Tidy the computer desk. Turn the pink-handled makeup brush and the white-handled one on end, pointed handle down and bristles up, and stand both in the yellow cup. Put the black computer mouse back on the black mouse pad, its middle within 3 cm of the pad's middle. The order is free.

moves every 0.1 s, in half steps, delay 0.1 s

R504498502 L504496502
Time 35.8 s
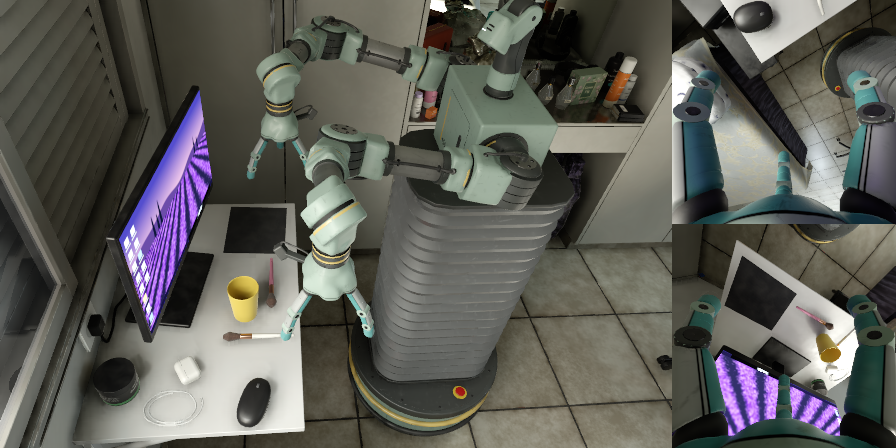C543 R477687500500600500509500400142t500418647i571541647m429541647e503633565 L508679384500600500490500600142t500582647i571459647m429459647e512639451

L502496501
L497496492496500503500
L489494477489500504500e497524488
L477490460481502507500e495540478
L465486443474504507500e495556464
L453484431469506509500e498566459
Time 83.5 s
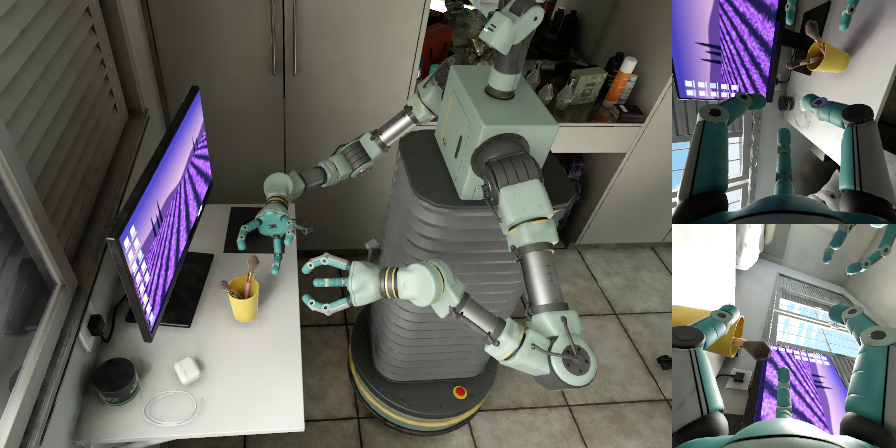C543 R474716453498497400477403503109t500437647i554531647m446531647e530721556 L501696413410536523543565563048t500532647i528484647m472484647e617693373

R523462585
R530450585e514508580
R536444586e516504581
R539442576e515502574
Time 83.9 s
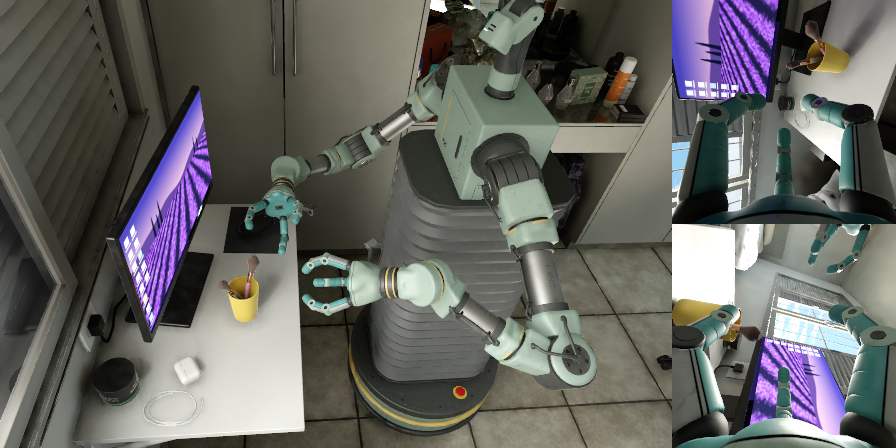C543 R478710466498497400477403503109t500437647i554531647m446531647e532723569 L501696413410536523543565563048t500532647i528484647m472484647e617693373

R537448562e512498563
R527464540e508498539
hold
R506490510
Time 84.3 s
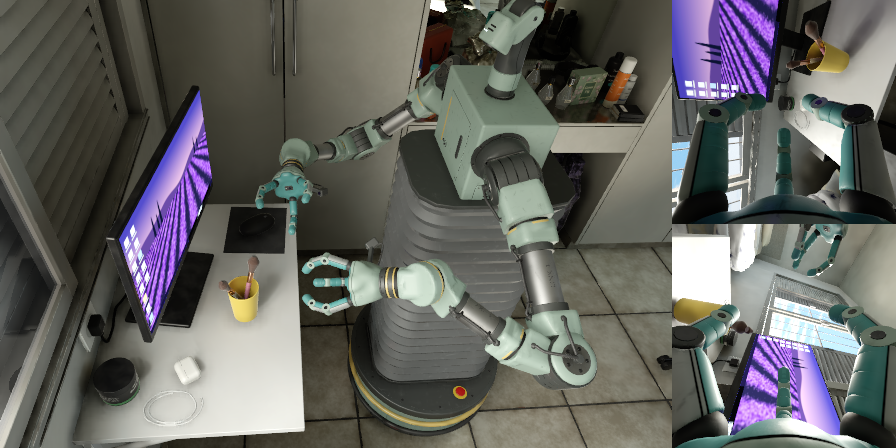C543 R483703475498497400477403503109t500437647i554531647m446531647e534723580 L501696413410536523543565563048t500532647i528484647m472484647e617693373

hold
hold
hold
hold
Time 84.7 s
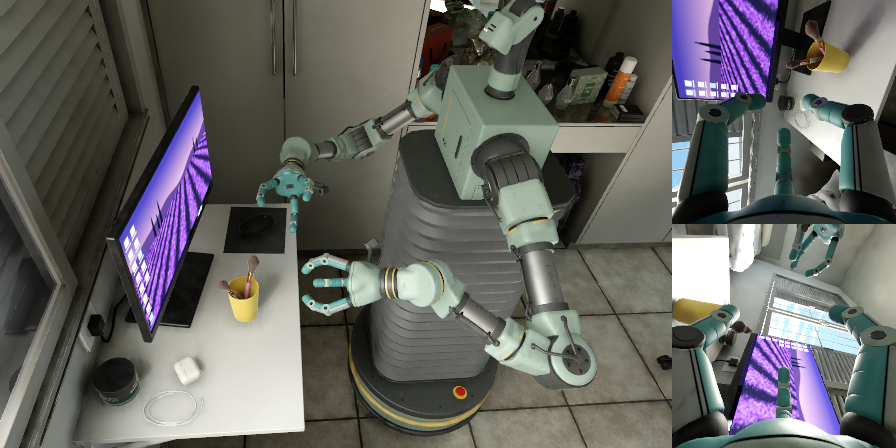C543 R483703476498497400477403503109t500437647i554531647m446531647e534723581 L501696413410536523543565563048t500532647i528484647m472484647e617693373

hold
hold
hold
hold
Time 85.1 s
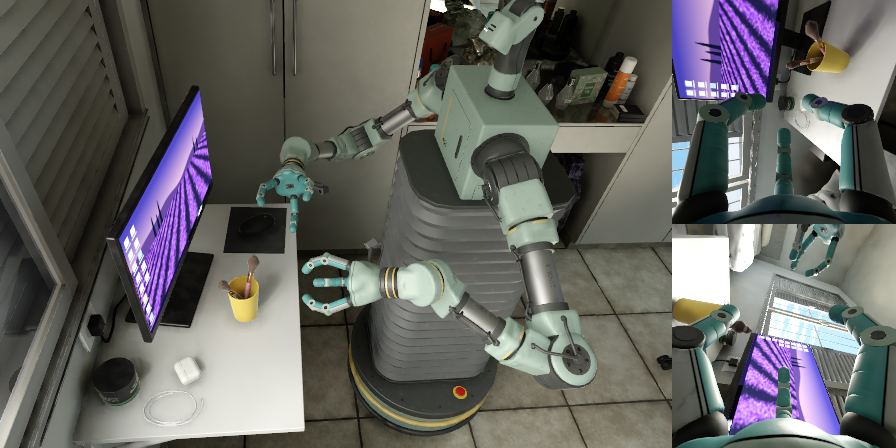C543 R483703476498497400477403503109t500437647i554531647m446531647e534723581 L501696413410536523543565563048t500532647i528484647m472484647e617693373

done
